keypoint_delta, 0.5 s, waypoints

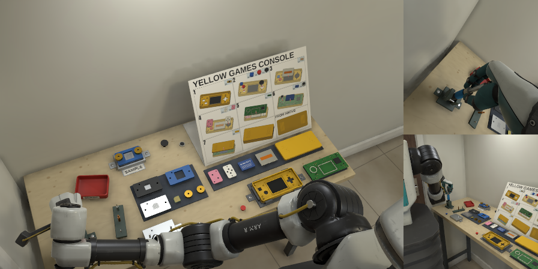R -318 1053 480, 0 100 0, -47 0 88, 9, tips 15 35 124, 24 58 125, 6 60 125, -10 40 65, -21 39 58. Base. Camera 1993, 3 80 60, 100 -4 0

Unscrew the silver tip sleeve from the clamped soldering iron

R500500501505499516497500483t501510497i498494498m500494497r500500494l500500495 B500500500
